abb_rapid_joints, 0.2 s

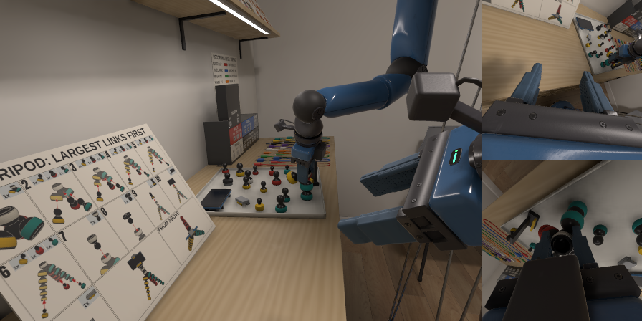R joints -21 -1 89 -24 -101 -123, 384 -193 899, -7 -46 -88, 60 69 -41, 33. L joints 43 3 92 60 -103 117, 448 304 1025, 44 -75 -50, -62 -65 43, 60. Torso joints 846. Base. Camera 589 593 1167, -3 -96 -26, -100 5 -8
T_ROB_R: MoveAbsJ [-21.2,-1.2,88.8,-24.3,-101.3,-122.8], vmax, fine, tool0;
T_ROB_R: g_MoveTo 33.4;
T_ROB_L: MoveAbsJ [43.1,2.6,91.7,60.2,-103.4,117.4], vmax, fine, tool0;
T_ROB_L: g_MoveTo 59.7;
Set_torso [845.7];
Set_base [0.0,0.0,0.0];

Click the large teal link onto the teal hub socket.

T_ROB_R: MoveAbsJ [-20.6,-1.1,87.0,-23.5,-99.5,-122.7], vmax, fine, tool0;
T_ROB_R: g_MoveTo 0.0;
T_ROB_L: MoveAbsJ [42.7,2.9,91.5,60.1,-103.1,117.7], vmax, fine, tool0;
Set_torso [844.4];
